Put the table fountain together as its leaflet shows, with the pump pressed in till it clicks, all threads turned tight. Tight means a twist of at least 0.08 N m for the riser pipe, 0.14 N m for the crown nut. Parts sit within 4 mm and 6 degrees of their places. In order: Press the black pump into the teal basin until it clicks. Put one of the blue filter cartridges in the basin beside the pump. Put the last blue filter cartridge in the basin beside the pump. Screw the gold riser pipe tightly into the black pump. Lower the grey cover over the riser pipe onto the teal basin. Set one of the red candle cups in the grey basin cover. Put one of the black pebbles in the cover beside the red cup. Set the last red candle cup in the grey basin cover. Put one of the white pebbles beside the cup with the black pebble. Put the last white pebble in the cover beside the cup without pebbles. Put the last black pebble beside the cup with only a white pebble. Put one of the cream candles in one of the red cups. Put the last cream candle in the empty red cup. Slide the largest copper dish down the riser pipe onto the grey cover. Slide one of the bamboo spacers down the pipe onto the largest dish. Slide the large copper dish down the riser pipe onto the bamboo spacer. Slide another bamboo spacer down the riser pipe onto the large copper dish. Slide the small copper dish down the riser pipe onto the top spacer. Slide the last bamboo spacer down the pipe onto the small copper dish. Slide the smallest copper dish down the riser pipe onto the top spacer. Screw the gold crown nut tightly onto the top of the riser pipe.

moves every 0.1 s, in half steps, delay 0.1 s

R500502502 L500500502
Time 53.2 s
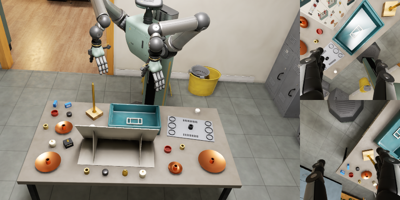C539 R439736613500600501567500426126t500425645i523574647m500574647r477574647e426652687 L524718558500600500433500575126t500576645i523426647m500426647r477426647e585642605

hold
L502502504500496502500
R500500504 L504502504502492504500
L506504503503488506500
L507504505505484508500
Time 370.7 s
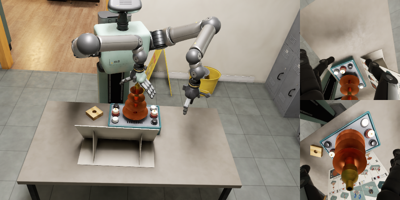C539 R504740557500600501593501464126t500398625i523601630m500600630r477603628e448644515 L578733527500600500455500410080t500550645i523397629m500452646r477397629e598643596

R497528503
R498520501
R498518501
R498516501
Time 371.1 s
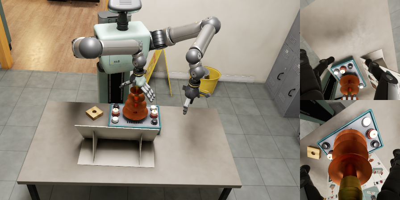C539 R504743557500600501593500464126t500398625i523601630m500600630r477603628e449647514 L578733527500600500455500410080t500550645i523397629m500452646r477397629e598643596

R498516501
R498518501
R498522501
hold
R496520501
R496512501
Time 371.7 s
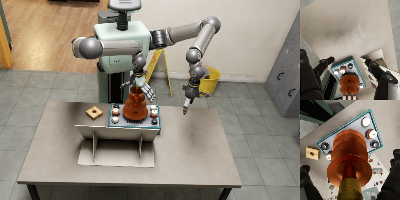C539 R505743557501600500593499464126t500398625i523601630m500600630r477603628e449647514 L578733527500600500455500410080t500550645i523397629m500452646r477397629e598643596

R496500501
R496476501
R498448501
R500420502e469450523
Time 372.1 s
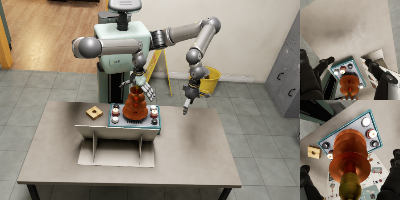C539 R504738557500600500593500464126t500398625i523601630m500600630r477603628e447644515 L578733527500600501455500410080t500550645i523397629m500452646r477397629e598643596

R498406501e459430539
R498402501e457426549
R500412502e462442542
R500448502e482470522
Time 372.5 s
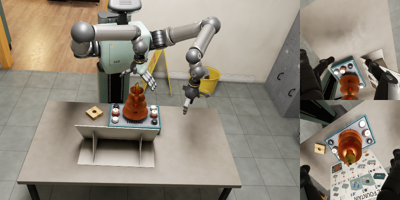C539 R504716557500600500593500464126t500398625i523601630m500600630r477603628e438630524 L578733527500600500456500410080t500550645i523397629m500452646r477397629e598643596

R498484501
hold
hold
R487498486
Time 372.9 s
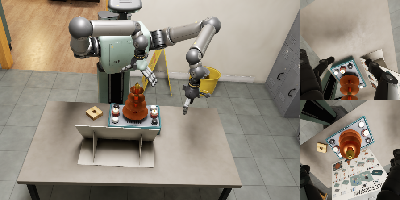C539 R504715557500600500593500464126t500398625i523601630m500600630r477603628e438629525 L578733527500600501455500410080t500550645i523397629m500452646r477397629e598643596

R471496468
R449498440e426494498
R432504419e405494501
R422504410e402508496
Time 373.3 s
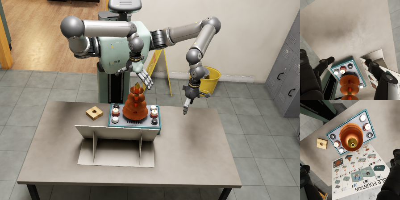C539 R493715542500600501593500464126t500398625i523601630m500600630r477603628e423628524 L578733527500600500455500410080t500550645i523397629m500452646r477397629e598643596

R420506408498500500500e406508503
R421506406e412504515
R423504406e420498523
R424504409e432500522
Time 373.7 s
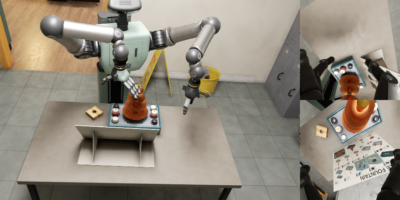C539 R478716524500600501593500464126t500398625i523601630m500600630r477603628e403630526 L578733527500600500456500410080t500550645i523397629m500452646r477397629e598643596

R423504406e441508514
R429504414e453516507
R435504422e464518503
R451506442e477514500
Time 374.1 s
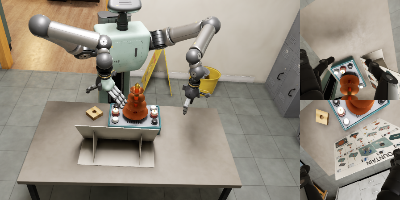C539 R462717505500600501593500464126t500398625i523601630m500600630r477603628e392633528 L578733527500600501456500410080t500550645i523397629m500452646r477397629e598643596

R467506461
R484504482
R495502497
hold
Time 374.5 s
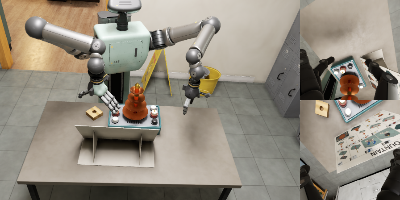C539 R458717500500600500593500464126t500398625i523601630m500600630r477603628e390634528 L578733527500600500455500410080t500550645i523397629m500452646r477397629e598643596

hold
hold
hold
hold
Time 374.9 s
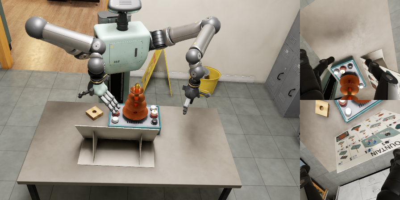C539 R458717500500600500593500464126t500398625i523601630m500600630r477603628e390634528 L578733527500600500455500410080t500550645i523397629m500452646r477397629e598643596

hold
hold
hold
hold
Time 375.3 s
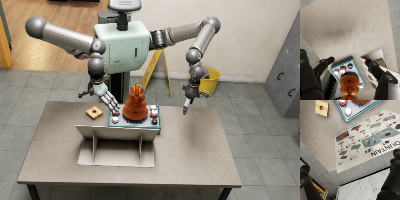C539 R458717500500600500593500464126t500398625i523601630m500600630r477603628e390634528 L578733527500600500455500410080t500550645i523397629m500452646r477397629e598643596

done
